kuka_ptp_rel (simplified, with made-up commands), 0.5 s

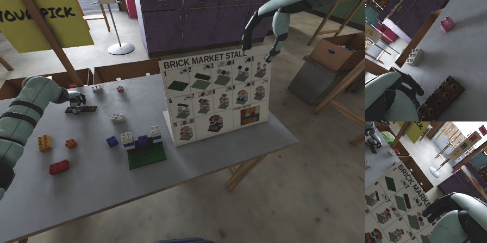R joints 89 68 -27 107 126 -120 73, 520 -197 1122, 0 0 -100, 91 42 0, 52, tips 13 7 104, 18 71 105, 3 71 105. L joints 62 45 -17 50 68 -73 22, 707 404 785, -5 0 -100, -100 -2 5, 30, tips 13 -10 91, 13 -69 91, 5 -37 62. Torso joints 162. Base. Camera 202 -6 1271, 64 -6 -77, -7 -100 2

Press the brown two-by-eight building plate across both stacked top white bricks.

R: PTP_REL {A1 0.03, A2 -0.06, A3 -0.04, A4 -0.06, A5 -0.03, A6 -0.02, A7 -0.01}
R: GRIP(51.9)
L: PTP_REL {A1 -0.12, A2 -0.33, A3 -0.04, A4 -0.79, A5 -0.30, A6 0.91, A7 -0.73}
L: GRIP(23.0)
L: SET_thumb({thumb_x 0.1, thumb_y -5.1, thumb_z -0.5})
L: SET_index({index_x -0.1, index_y 5.1, index_z -0.3})
